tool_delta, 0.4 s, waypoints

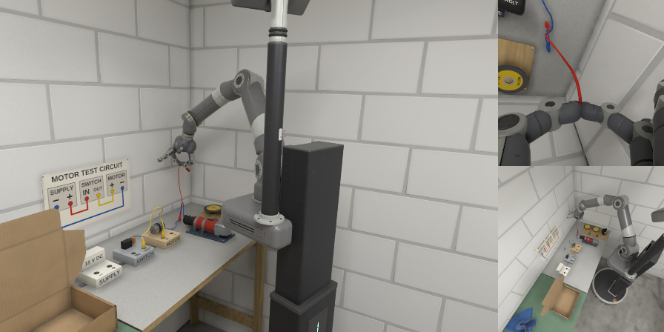R -351 380 1682, -29 89 36, -93 -35 13, 0, tips 0 -11 159, 30 103 173, 0 7 162, -30 95 176. Base. Camera 1561, 1 22 98, 100 -3 0

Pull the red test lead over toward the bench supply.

R491520443500501500500t500519486i500505497m500469474r500500500 B500500500
